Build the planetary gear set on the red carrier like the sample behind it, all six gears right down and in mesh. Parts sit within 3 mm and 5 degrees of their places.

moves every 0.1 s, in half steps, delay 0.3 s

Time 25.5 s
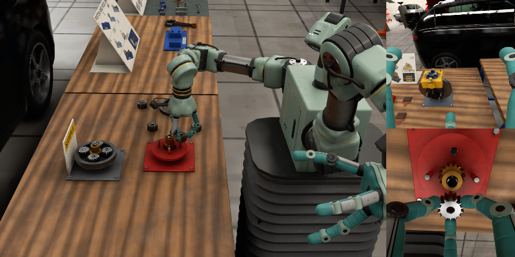C533 R494710568499600500544500590031t500476645i521512646m480511645e508670634 L549623389402519496487456589142t500582647i571459647m429459647e575584447

R502512502
R502510502
R502512502t500516492i480486488
R502512502
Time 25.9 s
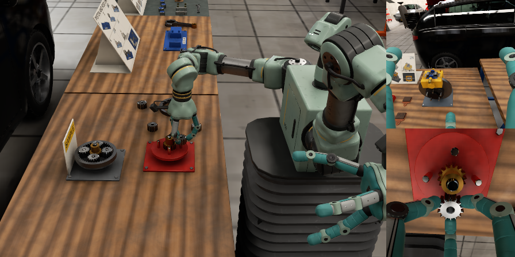C533 R494713568499600500544500590031t500476645i521512646m480511645e508673634 L549623389402519496487456589142t500582647i571459647m429459647e575584447

R502514502
R502514502t500517492i479486487m519488489
R502512502t500518492i478485487m520487489
R502510502i477485487
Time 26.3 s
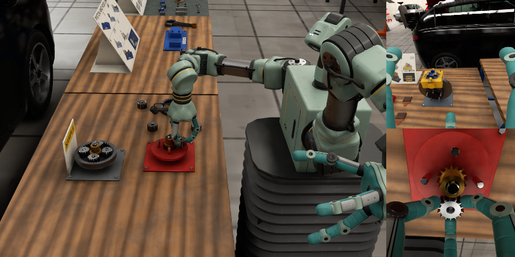C533 R494715568499600500544500590031t500476645i521511646m481511645e509675634 L549623389402519496487456589142t500582647i571459647m429459647e575584447

hold
hold
hold
Rt500509496i488492494m511494495
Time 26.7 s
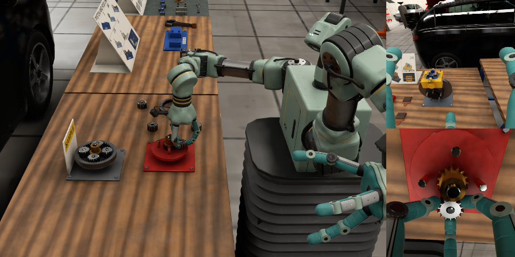C533 R494718568499600500544500590031t500476645i521511645m480511645e509676634 L549623389402519496487456589142t500582647i571459647m429459647e575584447

Rt500499500i499500500m501500500
Ri501500500m499500500
hold
R502486502
R500462502i499499500
R497438519494502503500i498499500m501499500
R490420544487504510500t500502499
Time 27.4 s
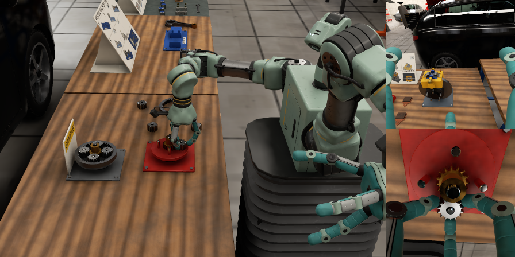C533 R494718568499600500544500590035t500473645i523512646m479512646e509676634 L549623389402519496487456589142t500582647i571459647m429459647e575584447

R485426575480510517500t500501500i500501500m499501500
R480444598473512522500t500499501i502502500m497502500
R476466611467516525500t500498502m497503501
R474482613464516528500
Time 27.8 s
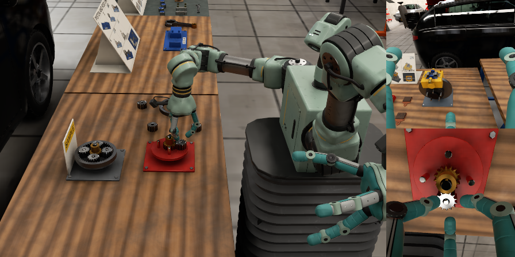C533 R492707572495600495546507589033t500475645i522512646m479511646e512671640 L549624389402519496487456589142t500582647i571459647m429459647e575584447

R476490609464518530500t500499501i501501501
R477496606464518530500t500499500
R477502604464518532500e634554587
R477510606464518532500e645546582
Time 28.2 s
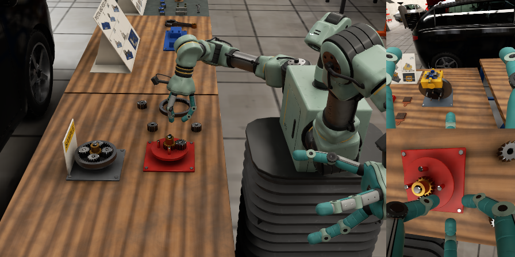C533 R488703589480595477550530581038t500473647i524513646m477514646e529676659 L549623389402519496488456589142t500582647i571459647m429459647e575584447

R475518607464518532500
R476528609466518529500
R477534602470516527500
R479538590475512522500
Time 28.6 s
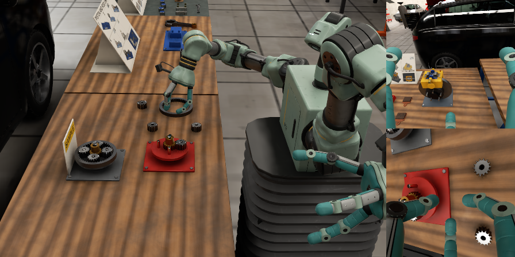C533 R483705606461584462551554567039t500472647i524514647m477514646e551684673 L549623389402519496488456589142t500582647i571459647m429459647e575584447

R483532565482510517500
R489520538
hold
hold
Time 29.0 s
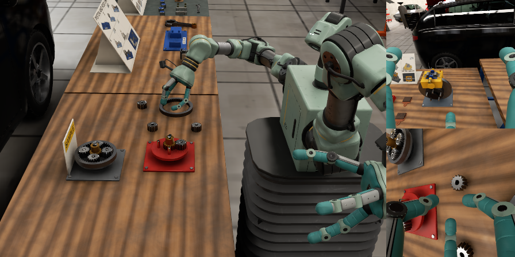C533 R479710621448572454548569554039t500472647i524514647m477514646e571681680 L549623390402519496488456589142t500582647i571459647m429459647e575584447

hold
hold
hold
hold
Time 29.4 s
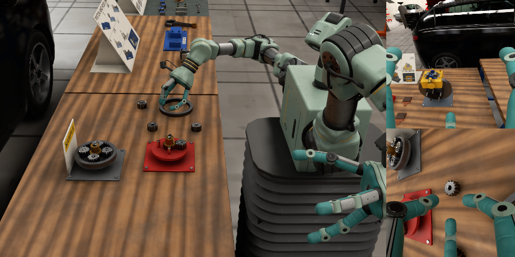C533 R478711623446570453547571552039t500472647i524514647m477514646e573680681 L549623389402519496487456589142t500582647i571459647m429459647e575584447

R504498497
hold
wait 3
R490504489511496490500t500495500i504502500m495503500
R478508477519494481500
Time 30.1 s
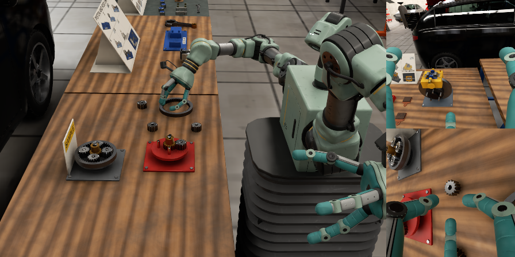C533 R479711622446570453547571552039t500472647i524514647m477514646e573680681 L549623389402519496487456589142t500582647i571459647m429459647e575584447

R469510468528492474500m496502500
R465508467534492469500t500499500
R469508468536492466500
R471506470536492466500
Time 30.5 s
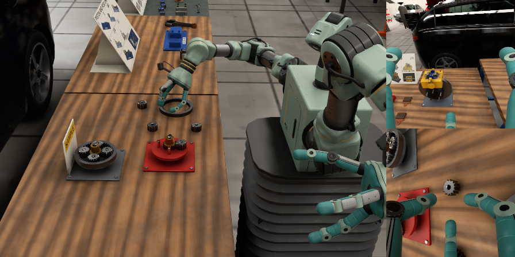C533 R476713620453577458551563559048t500468647i528516647m472516647e563686677 L549623390402519495487456589142t500582647i571459647m429459647e575584447

R476508471536492466500
R476510471536492466500
R476514473536492466500
R476520473536492466500
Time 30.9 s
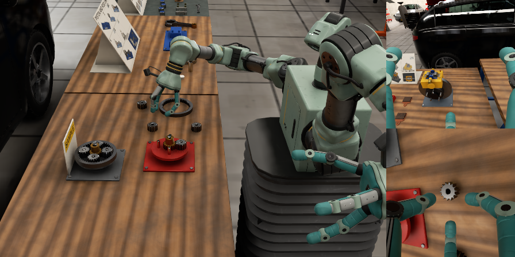C533 R471716616471591472557540571049t500468647i528516647m472516647e544685669 L549623389402519495487456589142t500582647i571459647m429459647e575584447

R476528477536492468500
R481536481534492471500
R488544488525494478500
R495544495
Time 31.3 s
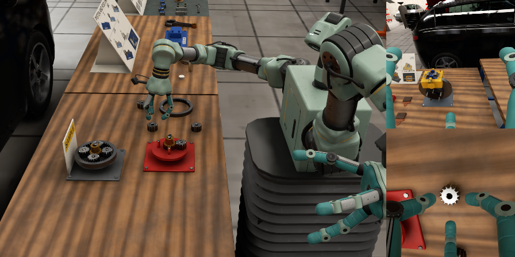C533 R468719612490599489559515579049t500468647i528516647m472516647e528679659 L549623389402519495487456589142t500582647i571459647m429459647e575584447

R500534500
R502518502
hold
hold
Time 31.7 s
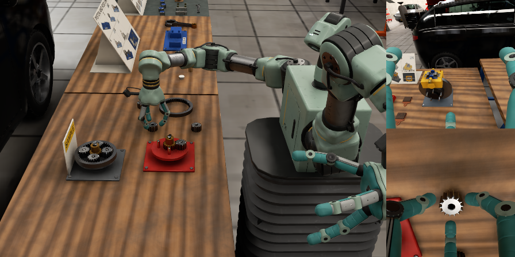C533 R466726611500600500558500582049t500468647i528516647m472516647e522678652 L549623389402519496487456589142t500582647i571459647m429459647e575584447

hold
hold
Rt500505500i495497500m504498500
hold
Rt500505500i495497500m504498500
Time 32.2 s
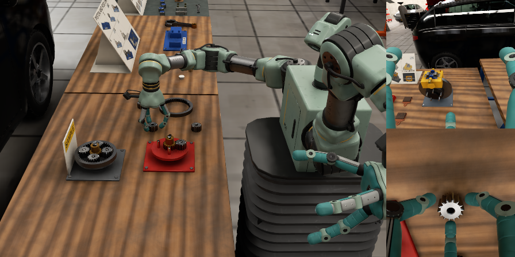C533 R466727611500600500558500582049t500468647i528516647m472516647e522679652 L549623389402519496487456589142t500582647i571459647m429459647e575584447

Rt500505500i495498500m504497500
Rt500502500i499500500m502499500
Rt500505498i491495496m507496497
Rt500510496i485492493m513493494
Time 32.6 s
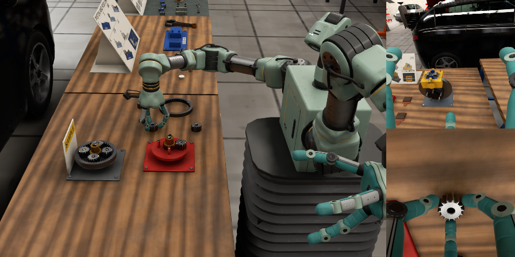C533 R466727611500600500558500582038t500473647i524513647m476514647e522679652 L549623389402519496487456589142t500582647i571459647m429459647e575584447

hold
Ri488493495m512493495
Rt500509496
hold
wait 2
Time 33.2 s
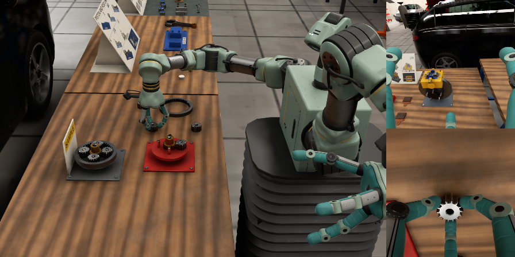C533 R466728611500600500558500582033t500476646i520512646m478513646e522679652 L549623389402519496487456589142t500582647i571459647m429459647e575584447

Ri488493494m512492494
R502484500
R502462500
R504430499500504500500t500510496i487492494m513492494
R506402497500508500500t500511496m514491494
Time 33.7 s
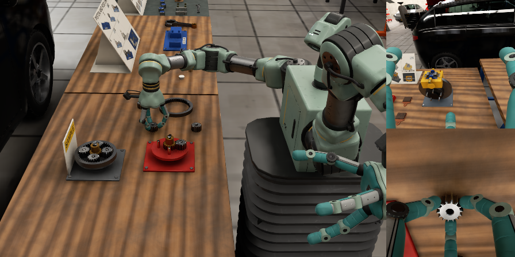C533 R466728611500600500558500582033t500476646i520512646m478513646e522679652 L549623389402519496487456589142t500582647i571459647m429459647e575584447

R509380491500512500500t500512495i485491493m515490493
R513370480500516500500t500514494i483490491m517489491
R521372465500518500500t500516493i481489490m519488490
R532384445500520500500e487420478
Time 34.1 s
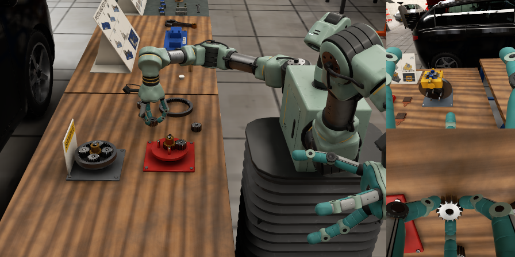C533 R466717610500600500560500580032t500475646i520511646m479512645e521671652 L549623389402519496487456589142t500582647i571459647m429459647e575584447

R545412423500522500500e482438470
R556444403500522500500e474462461
R563478390500522500500e469484456
R564504385500520500500e464506451
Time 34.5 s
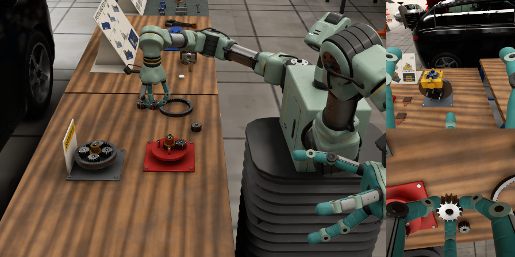C533 R469698604500600500567500574032t500476646i520511645m479512645e519658649 L549623389402519495487456589142t500582647i571459647m429459647e575584447

R558530397500520500500e465528453
R547558418500516500500
R533572447498514498500t500515493i483490491
R520574471498510498500
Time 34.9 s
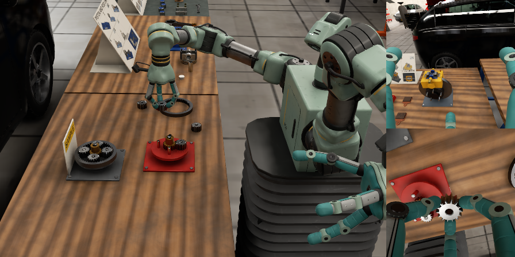C533 R479694587499600500576500565032t500476646i520511645m479512645e514658642 L549623389402519496487456589142t500582647i571459647m429459647e575584447

R510556488
R506534497
Rt500516493i482489490m519488489
hold
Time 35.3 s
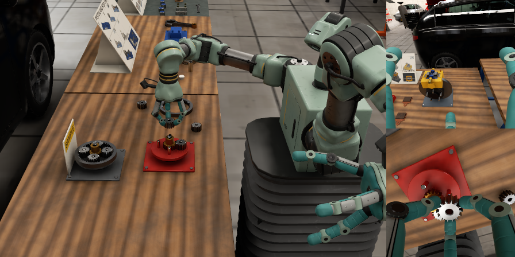C533 R483705578500600500580500559032t500476645i520511645m479512645e511667639 L549623389402519496487456589142t500582647i571459647m429459647e575584447

hold
hold
hold
hold
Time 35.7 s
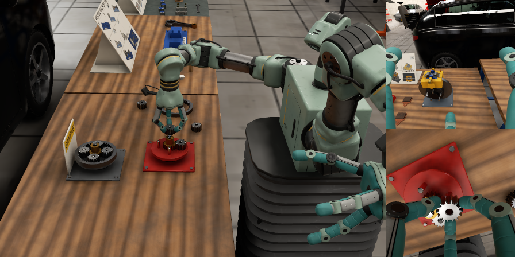C533 R484709577500600500581500559031t500476645i520511645m479512645e511668639 L549623389402519496487456589142t500582647i571459647m429459647e575584447

R501496504
hold
R501496504
hold
Ri481490490m519487489
hold
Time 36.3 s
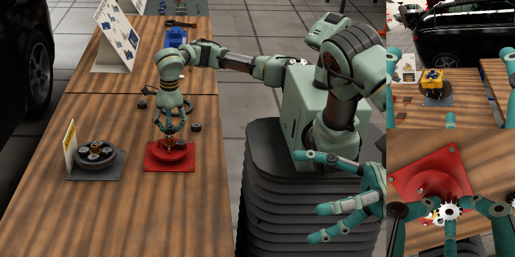C533 R484709578500600500581500559031t500476645i520511645m479512645e511668639 L549623389402519496487456589142t500582647i571459647m429459647e575584447

hold
R502498502500502502500
R504504501
R504508501500504502500
R504512501
R504512501500502500500
R502512502
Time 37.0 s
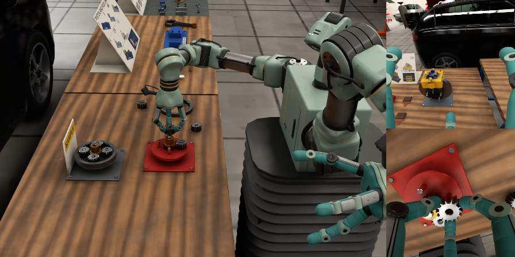C533 R484709578499600500581500558031t500476645i520511645m479512645e512669640 L549623389402519496487456589142t500582647i571459647m429459647e575584447

R502512502
R502512502
R502512502
R502512502i482489490
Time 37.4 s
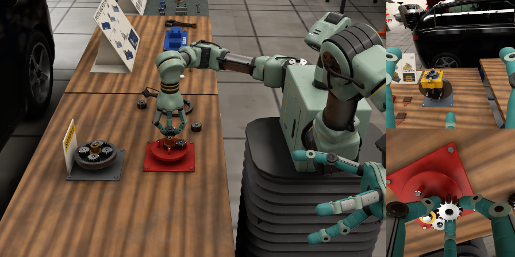C533 R484711578499600500582501557031t500476645i520511645m478511645e512671640 L549623389402519496487456589142t500582647i571459647m429459647e575584447

R502514502
R502514502
R502512502
R502512502
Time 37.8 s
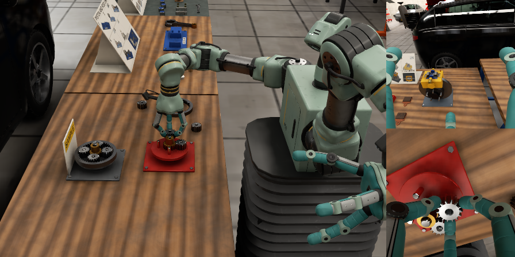C533 R484714578499600500582500557031t500476645i520511645m478511645e512672640 L549623389402519496487456589142t500582647i571459647m429459647e575584447

R502512502
R502510502
hold
hold
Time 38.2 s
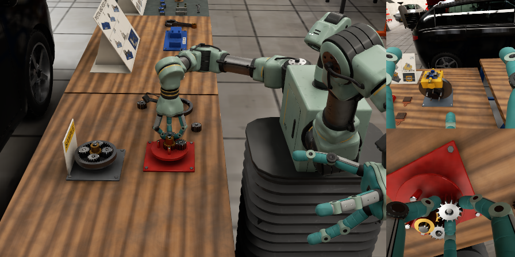C533 R484717578499600500582500557031t500476645i520511645m478511645e512674640 L549623389402519496487456589142t500582647i571459647m429459647e575584447

hold
R502500502t500509496i490494495m511492495
Rt500501500i499499500m501499500
Rt500499500i501500500m499500500
R502498502
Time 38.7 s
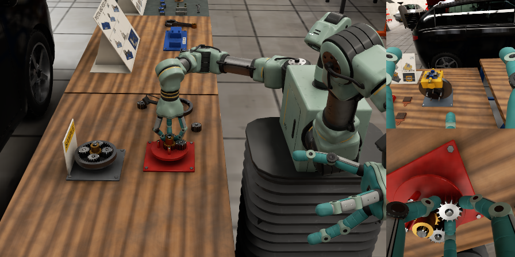C533 R484718578499600500582500557032t500476645i520511645m478511645e512675640 L549623389402519496487456589142t500582647i571459647m429459647e575584447

R502486502
R502462502
R512440514498504502500
R532428542493512507500
R555440573486522512500i502502500m500501500
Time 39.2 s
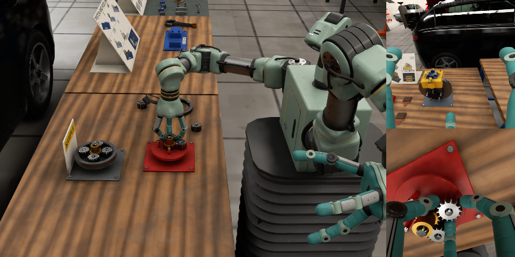C533 R484716578500600500582500557036t500473646i521511646m476512646e512673640 L549623389402519496487456589142t500582647i571459647m429459647e575584447

R573466596478530515500t500499501i502502501m500501501e593528614
R580490607474536518500i502502501m499502501e619550624
R582506607475538520500t500498501e637558621
R580512607475540520500i501501500e659542616
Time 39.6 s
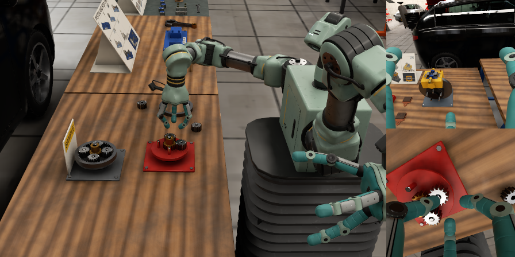C533 R490707586494600494587508549035t500474646i522512646m477512645e520671651 L549624389402519496488456589142t500582647i571459647m429459647e575584447

R582516607475538520500i501501500e686524612
R580514602478536517500
R572512591482528515500
R557506569488520512500
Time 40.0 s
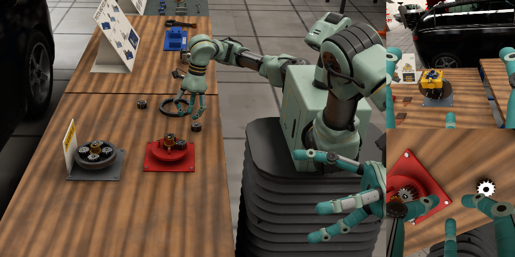C533 R503709603480596482593525527038t500473647i524513646m476514646e545679671 L549623389402519496488456589142t500582647i571459647m429459647e575584447

R534502539
hold
hold
hold
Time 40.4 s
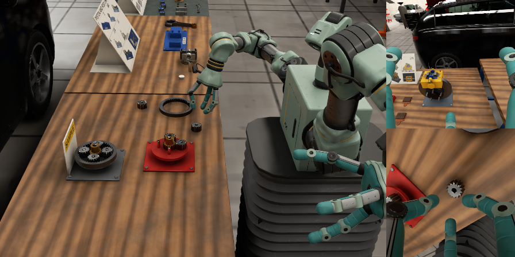C533 R512710615470593478594533512039t500472647i524514646m476514646e572672681 L550623390402519496488456589142t500582647i571459647m429459647e575584447

hold
hold
hold
R504498499
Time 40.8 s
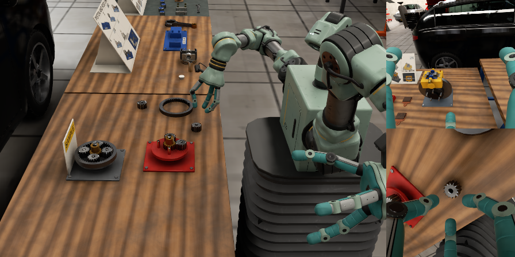C533 R512710616470593477594533512039t500472647i524514646m476514646e574671682 L549623389402519496487456589142t500582647i571459647m429459647e575584447

hold
hold
R491512491509496491500t500495500i504503500m495503500
R481526483517492479500
R472536474526488470500
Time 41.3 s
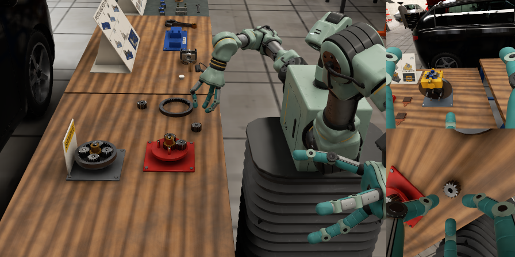C533 R513710616470593477594533512039t500472647i524514646m476514646e574670682 L549623389402519496487456589142t500582647i571459647m429459647e575584447

R472540474529486465500i502501500
R476546475531484465500
R483552480532484467500
R492556487523488476500
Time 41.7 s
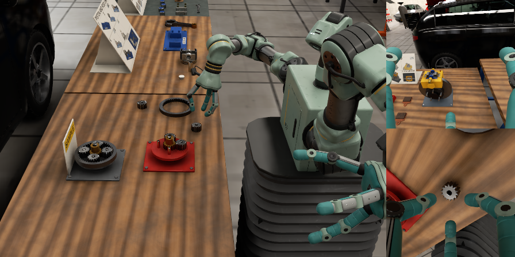C533 R510715614481597485596522518049t500468647i528516647m472516646e556680676 L549623389402519495487456589142t500582647i571459647m429459647e575584447

R497552494514494486500
R500538500
hold
hold
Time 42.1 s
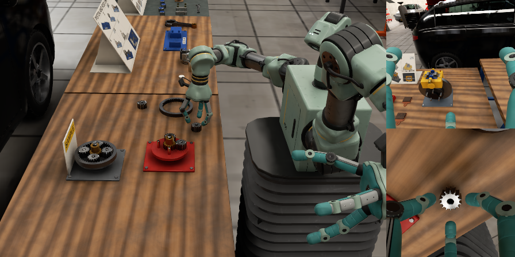C533 R507724611499600499596502528049t500468647i528517647m471516646e544683669 L549623389402519496487456589142t500582647i571459647m429459647e575584447

hold
hold
hold
hold
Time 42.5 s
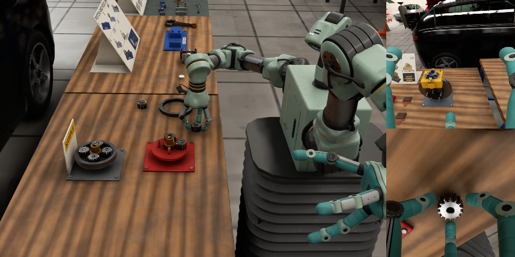C533 R507727611500600500596500528049t500468647i528517647m471516646e543684669 L549623389402519496487456589142t500582647i571459647m429459647e575584447

Rt500505500i496497500m504498500
hold
Rt500505500i496497500
Rt500505500i496498500m504498500
Ri496498500m504498500
Rt500501500m504498500
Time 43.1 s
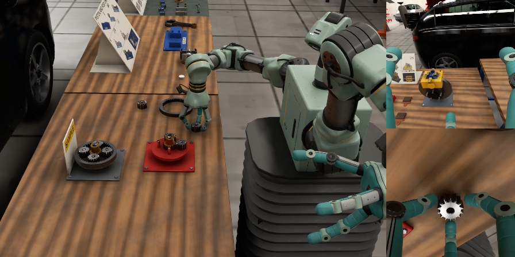C533 R507727611500600500596500528042t500472647i525514647m474515646e543684669 L549623389402519496487456589142t500582647i571459647m429459647e575584447

Rt500504498i496497498m503498498
Rt500510496i488493494m511493495
Rt500516493i481489490m517490491
Rt500516493i481489490m517490491
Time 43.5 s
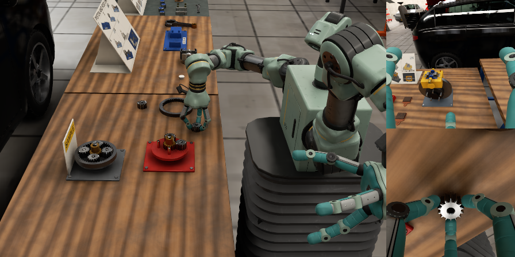C533 R507727611500600500596500528036t500474647i522513647m478513646e543684669 L549623389402519496487456589142t500582647i571459647m429459647e575584447

Ri482488490m517490491
Rm517491492
Rt500516493i482487490m517490492
hold
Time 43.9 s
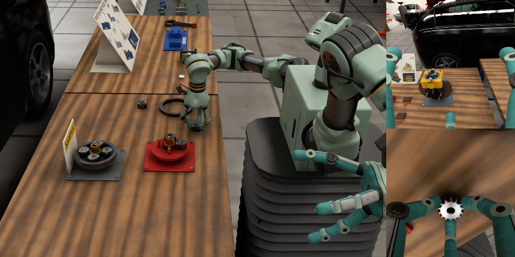C533 R507728611500600500596500528032t500476646i521513646m479512645e543684669 L549623389402519496487456589142t500582647i571459647m429459647e575584447

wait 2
R502482500
R502456500500502500500
R502422498500508500500
R499390494500516502500e473434494
